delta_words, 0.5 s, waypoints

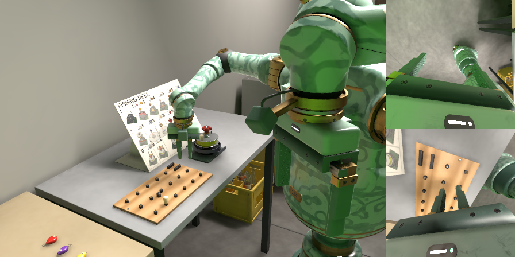R -52 567 1126, 0 100 0, 100 0 -6, 25. L 141 270 393, 0 100 0, -29 0 96, 110. Base. Camera 670, -1 38 92, 100 4 0

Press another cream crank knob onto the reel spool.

R left 64 down 37 near 173 cw 1 L right 0 tipaway 0 B500500500
